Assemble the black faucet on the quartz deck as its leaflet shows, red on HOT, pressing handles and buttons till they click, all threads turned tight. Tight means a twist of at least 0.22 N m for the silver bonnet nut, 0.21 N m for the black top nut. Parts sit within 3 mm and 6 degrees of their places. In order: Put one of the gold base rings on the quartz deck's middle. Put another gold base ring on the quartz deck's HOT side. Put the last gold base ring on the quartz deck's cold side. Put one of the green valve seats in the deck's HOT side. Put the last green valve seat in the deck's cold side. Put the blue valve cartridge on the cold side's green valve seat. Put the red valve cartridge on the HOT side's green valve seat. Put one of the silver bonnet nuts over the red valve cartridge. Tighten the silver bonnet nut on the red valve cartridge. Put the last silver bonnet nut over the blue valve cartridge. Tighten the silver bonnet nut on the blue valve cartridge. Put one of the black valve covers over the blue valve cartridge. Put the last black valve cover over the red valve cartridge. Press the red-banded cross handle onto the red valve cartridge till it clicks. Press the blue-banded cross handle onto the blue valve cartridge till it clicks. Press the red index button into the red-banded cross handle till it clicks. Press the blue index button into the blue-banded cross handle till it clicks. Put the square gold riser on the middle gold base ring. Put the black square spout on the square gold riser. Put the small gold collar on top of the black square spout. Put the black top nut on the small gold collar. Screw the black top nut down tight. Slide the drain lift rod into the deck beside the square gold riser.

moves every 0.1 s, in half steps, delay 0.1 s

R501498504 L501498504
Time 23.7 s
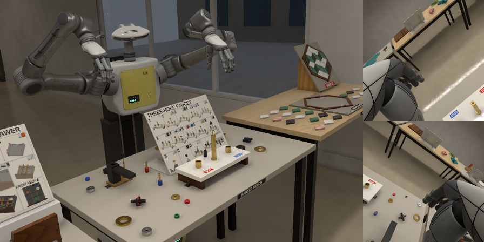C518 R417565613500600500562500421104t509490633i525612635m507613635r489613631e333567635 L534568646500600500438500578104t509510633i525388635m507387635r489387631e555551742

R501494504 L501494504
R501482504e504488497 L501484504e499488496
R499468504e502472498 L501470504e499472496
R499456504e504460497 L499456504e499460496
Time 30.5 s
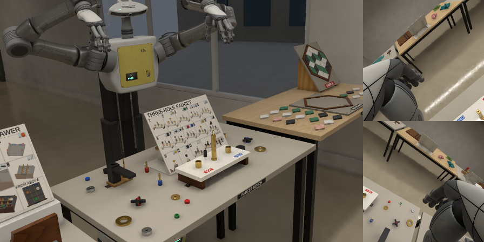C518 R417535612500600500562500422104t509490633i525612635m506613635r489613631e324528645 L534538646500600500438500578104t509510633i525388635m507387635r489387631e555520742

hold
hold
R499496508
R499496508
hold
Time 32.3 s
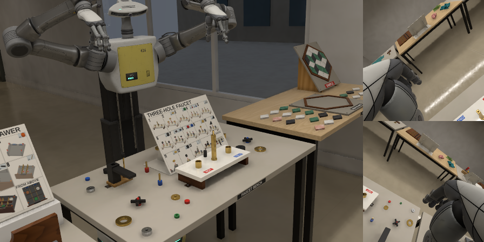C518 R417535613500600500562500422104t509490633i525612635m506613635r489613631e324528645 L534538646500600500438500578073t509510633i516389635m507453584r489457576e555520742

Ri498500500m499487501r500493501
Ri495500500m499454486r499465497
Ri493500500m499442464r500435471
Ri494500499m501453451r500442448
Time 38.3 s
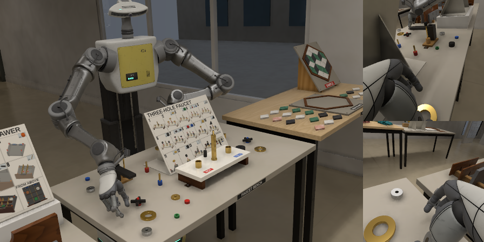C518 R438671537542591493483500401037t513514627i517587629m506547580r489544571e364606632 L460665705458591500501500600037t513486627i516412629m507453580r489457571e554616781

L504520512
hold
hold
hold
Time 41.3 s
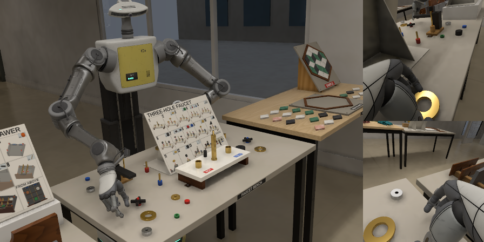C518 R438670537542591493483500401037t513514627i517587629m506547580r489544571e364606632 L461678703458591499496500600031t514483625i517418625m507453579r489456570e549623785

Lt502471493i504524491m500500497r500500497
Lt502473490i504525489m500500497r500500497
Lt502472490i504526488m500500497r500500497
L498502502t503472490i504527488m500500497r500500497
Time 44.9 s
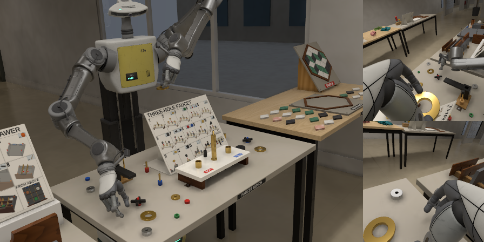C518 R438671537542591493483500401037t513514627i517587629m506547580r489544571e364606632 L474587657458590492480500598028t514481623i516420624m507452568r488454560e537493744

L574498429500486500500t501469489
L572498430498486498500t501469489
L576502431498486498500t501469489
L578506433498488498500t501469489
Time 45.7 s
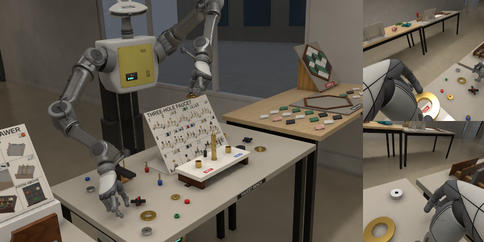C518 R438671537542591493483500401037t513514627i517587629m506547580r489544571e364606632 L508592627460590485463499593028t514481623i516420624m507452568r488454560e536500734

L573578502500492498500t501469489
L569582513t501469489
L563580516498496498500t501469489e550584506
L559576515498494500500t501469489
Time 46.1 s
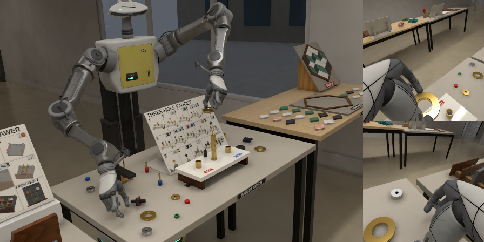C518 R438671537542591493483500401037t513514627i517587629m506547580r489544571e364606632 L524609626461591483459500591028t514481623i516420624m507452568r488454560e546515733

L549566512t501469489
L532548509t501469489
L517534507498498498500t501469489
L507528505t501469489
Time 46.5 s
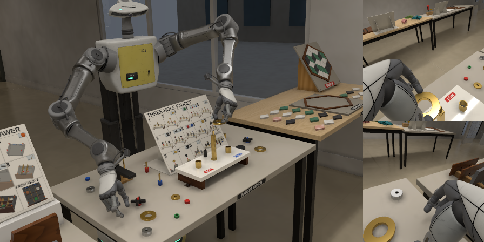C518 R438671537542591493483500401037t513514627i517587629m506547580r489544571e363606632 L533622628462591482457500590028t514481623i516420624m507452568r488454560e554530735

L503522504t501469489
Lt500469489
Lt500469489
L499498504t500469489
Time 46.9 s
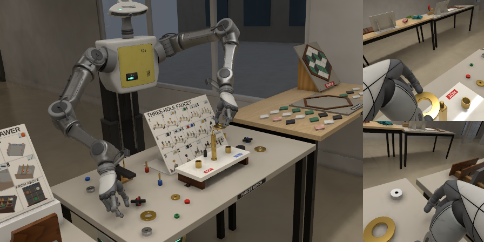C518 R438671537542591493483500401037t513514627i517587629m506547580r489544571e363606632 L533626628462591481456501590028t514481623i517420624m507452568r488454560e556535735

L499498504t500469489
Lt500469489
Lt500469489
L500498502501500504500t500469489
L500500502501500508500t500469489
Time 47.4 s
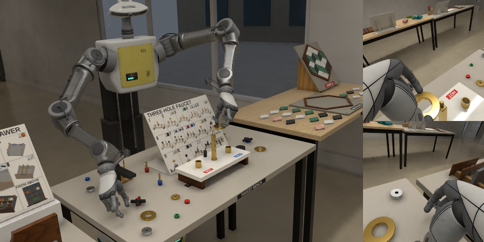C518 R438671537542591493483500401037t513514627i517587629m506547580r489544571e363606632 L533627628462591481456501590028t514481623i517420624m507452568r488454560e556535735

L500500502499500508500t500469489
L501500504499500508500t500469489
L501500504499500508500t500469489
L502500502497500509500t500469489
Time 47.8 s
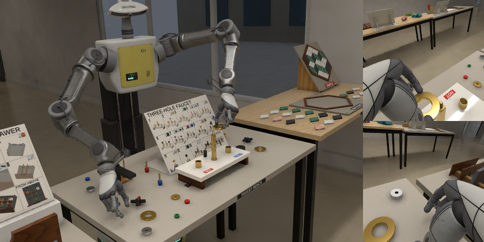C518 R438671537542591493483500401037t513514627i517587629m506547580r489544571e363606632 L533627628457588481456498590028t514481623i517420624m507452568r488454560e556537736

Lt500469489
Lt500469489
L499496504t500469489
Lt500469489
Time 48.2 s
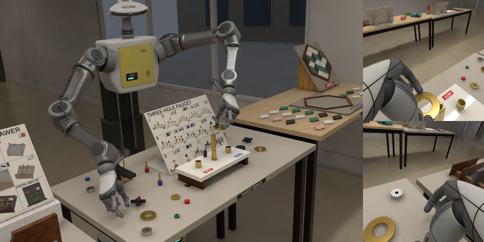C518 R438671537542591493483500401037t513514627i517587629m506547580r489544571e363606632 L533627627454586481457497590028t514481623i517420624m507452568r488454560e557539736

Lt500469489
Lt500469489
L501498504t500469489
Lt499469489
Lt499469489
Lt499469489
Lt499469489
Lt499469489
L496498503t499469489
L483500497t499469489
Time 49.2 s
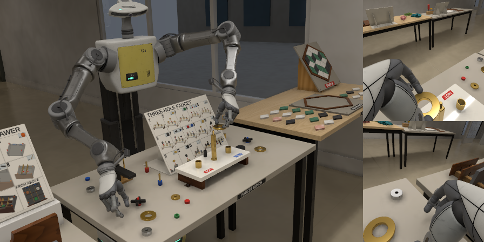C518 R438671537542591493483500401037t513514627i517587629m506547580r489544571e363606632 L533627627454586481456497590028t514481623i517420624m507452568r488454560e557539737

L472500490t499469489
L467500487t499469489
L472506488t499469489
L483522495t499469489
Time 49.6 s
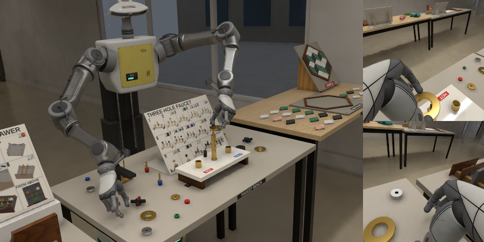C518 R438671537542591493483500401037t513514627i517587629m506547580r489544571e363606632 L528628625454586481457497590028t514481623i517420624m507452568r488454560e556539734

L492538499t499469489
L498546502t499469489
L501550504t499469489
L501550504t499469489
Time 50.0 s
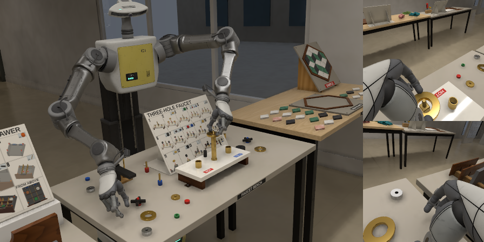C518 R438671537542591493483500401037t513514627i517587629m506547580r489544571e363606632 L526635624454587481456497590028t514481623i517420624m507452568r488454560e556547732

L499550504t499469489
L500548502t499469489
L501550504t499469489
L499550504t499469489
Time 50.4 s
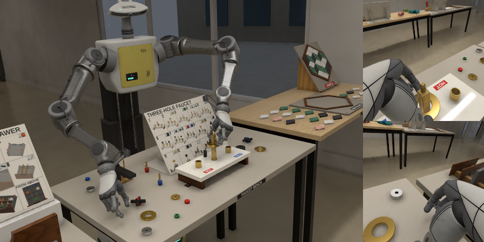C518 R438671537542591493483500401037t513514627i517587629m506547580r489544571e363606632 L526647624454587481457497590028t514481623i517420624m507452568r488454560e556558732

L501548504t498469489
L501540504t498469489
L501530504t498469489
L501514504t498469489
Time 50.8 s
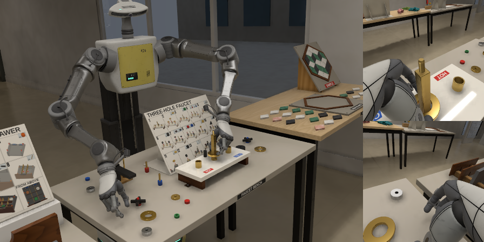C518 R438671537542591493483500401037t513514627i517587629m506547580r489544571e363606632 L526657624454586481457497590028t514481623i517420624m507452568r488454560e555569732

Lt498469489
Lt498469489
Lt498469489
Lt498469489
L500502502t498469489
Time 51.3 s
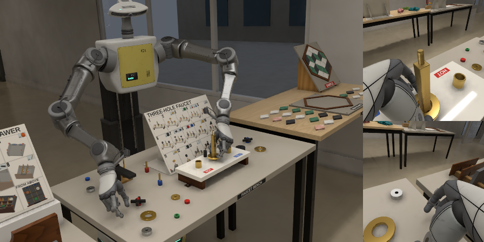C518 R438671537542591493483500401037t513514627i517587629m506547580r489544571e363606632 L526660624454586481456497590028t514481623i517420624m507452568r488454560e555571732

L498504500498500498500t498469489
Lt498469489
L501500504t498469489
L501502504t498469489
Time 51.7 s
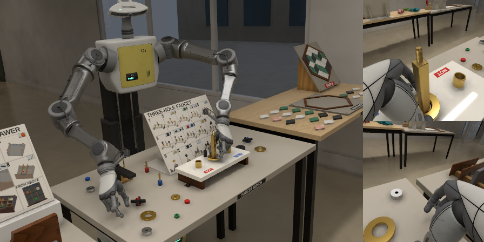C518 R438671537542591493483500401037t513514627i517587629m506547580r489544571e363606632 L526660623454587480456498590028t514481623i517420624m507452568r488454560e555573732

L501504504t498469489
L500506502t498469489
L500504502t498469489
Lt498469489
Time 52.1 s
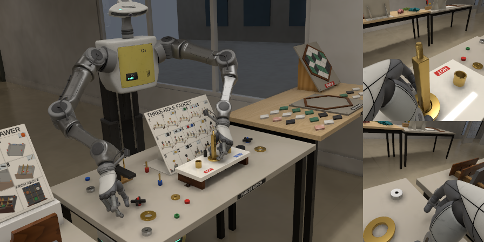C518 R438671537542591493483500401037t513514627i517587629m506547580r489544571e363606632 L526662623454587480457498590028t514481623i517420624m507452568r488454560e555574732

Lt498469489
Lt498469489
Lt498469489
Lt497469489
L498500502t497469489
Lt497469489
L501500504t497469489
Lt497469489i506529487
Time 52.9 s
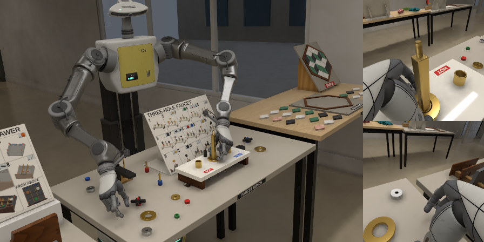C518 R438671537542591493483500401037t513514627i517587629m506547580r489544571e364606632 L526662623454587480456498590028t514481623i517420624m507452568r488454560e554575732

Lt497469489
Lt497469489
R507496505 L498500500t497481495i499519493
R520498509 Lt499497500i496503499
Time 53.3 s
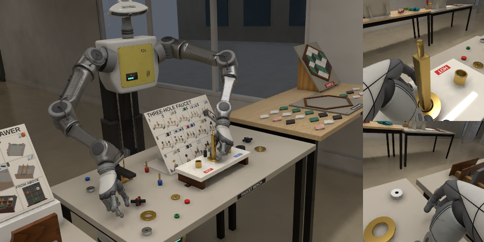C518 R439670537542591493483500401037t513514627i517587629m506547580r489544571e364606632 L526662624454587480456498590028t515480623i523421625m507452568r488454560e554575732

R539498514 Lt500501501i499499500
R556496519 Li499499500
R567496524 Lt500502502i500498500
R566496522 Lt500502502i499497500
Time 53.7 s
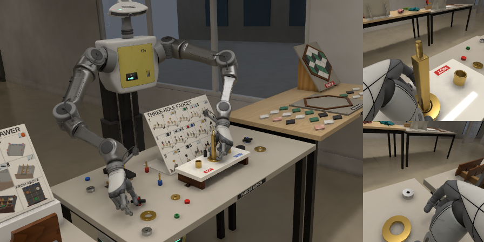C518 R448671540542591493483500401037t513514627i517587629m506547580r489544571e368608632 L526662623454587480457498590029t514482624i520420625m507452568r488454560e554575732

R556498519e548504498 Lt499505504i499495501
R541496518e536502498 Lt499506504i499493504m500501505r500502504
R526496512e528502499 L498490502t499506503i498495504m500501506r500501506
L499474504t499506501i498497502m500499508r501501506e501476494
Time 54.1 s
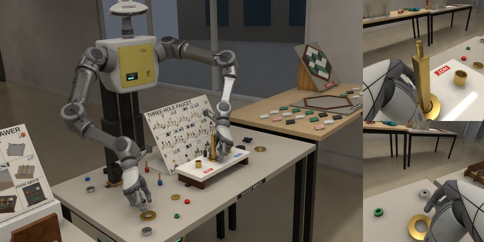C518 R459670543542591493483500401037t513514627i517587629m506547580r489544571e376609632 L526662623454587480456498590037t513486628i519413627m507453570r489455562e554575732

R503496504 L508462513500498500500t500503500m500500507r501501506e509464503
L528468532500496500500t500499500m500500506r500501505e520472523
L547482551500496498500t501497499i499500500r500501504e527480540
L566494570500494498500t501496498
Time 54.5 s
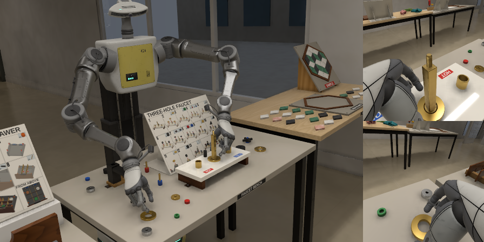C518 R460671543542591493483500401037t513514627i517587629m506547580r489544571e377610632 L529656627455587479455498589041t513489629i517412628m507453579r489456570e557569735

L574496579502494498500
L576500581502494498500
L576500581502492498500
L574498581502492498500
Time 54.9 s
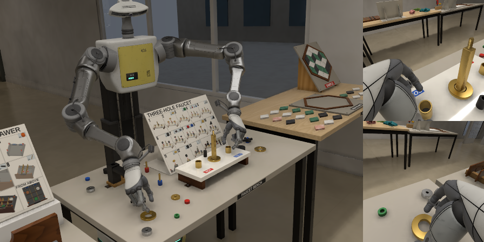C518 R460670543542591493483500401037t513514627i517587629m506547580r489544571e378609632 L546656644459588477450499587037t513486627i516412628m507453580r489457571e565567751

L574498581502492498500
L574500579502494498500
L576500579502494498500
L576498581502492498500
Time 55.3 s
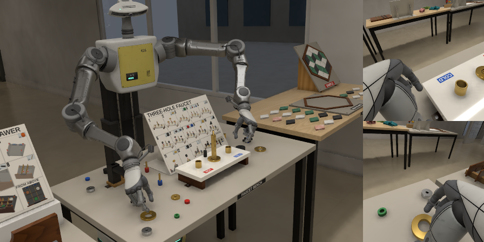C518 R460670543542591493483500401037t513514627i517587629m506547580r489544571e378609632 L563656661462589476445499584037t513486627i516412628m507453580r489457571e571565768

L574500579502492498500
L574506579502492498500
L566518572502494498500
L552544556500494498500
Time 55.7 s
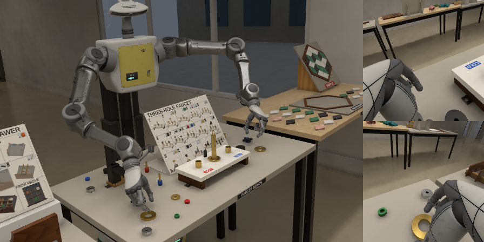C518 R460670544542591493483500401037t513514627i517587629m506547580r489544571e378609632 L580657678465590474440500580037t513486627i516412628m507453580r489457571e572564783

L534562537500496498500
L513558516
L503538504
L496516501
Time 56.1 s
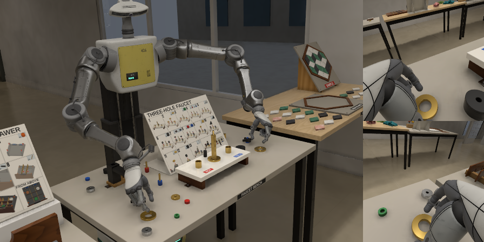C518 R460670544542591493483500401037t513514627i517587629m506547580r489544571e378609632 L586669684466590474439500579037t513486627i516412628m507453580r489457571e571574789

L496502503
hold
hold
hold
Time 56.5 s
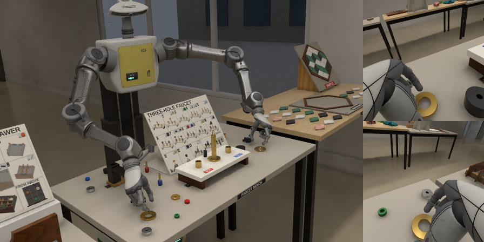C518 R460670544542591493483500401037t513514627i517587629m506547580r489544571e378609632 L586670684466590474438500579037t513486627i516412628m507453580r489457571e571577789

hold
R498500500 L498498498
R496500501 L497498496
hold
hold
